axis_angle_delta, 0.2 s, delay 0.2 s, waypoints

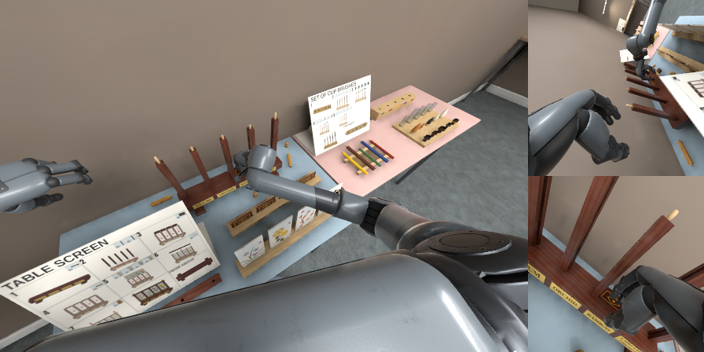R 558 -22 141, 7 3 -100, 93 37 8, 26, tips 17 25 124, 25 68 125, 6 68 125, -13 41 66. L 398 353 399, 56 10 -82, -49 84 -23, 44, tips 16 -16 123, 26 -77 125, 6 -77 125, -13 -41 67. Base. Head -12 55. Camera 121 -15 721, 56 -12 -82, -21 -98 0

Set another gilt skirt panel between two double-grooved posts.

right position: -8.7 1.7 -1.7; rotation: -0.45 0.89 0.10 0.3; gripper: 2.7; thumb: 0.0 -0.1 0.0; index: 0.0 0.0 0.0; middle: 0.0 0.0 0.0; ring: 0.0 0.0 0.0
left position: 0.0 0.0 0.0; gripper: 4.5; thumb: 0.0 0.0 0.0; index: 0.0 -0.1 0.0; middle: 0.0 0.0 0.0; ring: 0.0 0.0 0.0
base: 0.0 0.0 0.1
